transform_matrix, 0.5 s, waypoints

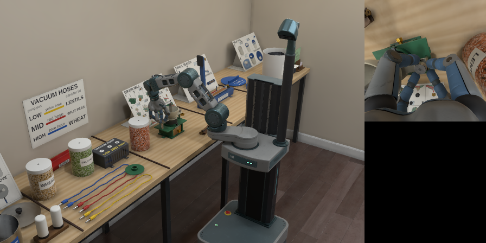R 121 -575 138, -21 7 -97, 46 -87 -16, 28, tips 0 -29 157, 17 0 156, 0 18 155, -31 0 157. Base. Camera 1881 921 1280, -71 -54 -45, -60 80 -1
matrix: 0.863 0.458 -0.213 0.121 0.481 -0.874 0.066 -0.575 -0.156 -0.159 -0.975 0.138; gripper: 0.028; thumb: 0.000 -0.029 0.157; index: 0.017 0.000 0.156; middle: 0.000 0.018 0.155; ring: -0.031 0.000 0.157
base: 0.000 0.000 0.000

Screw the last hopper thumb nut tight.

matrix: 0.725 0.652 -0.222 0.118 0.671 -0.741 0.014 -0.572 -0.155 -0.160 -0.975 0.139; gripper: 0.040; index: 0.030 0.000 0.157; middle: 0.000 0.029 0.157; ring: -0.030 0.000 0.158
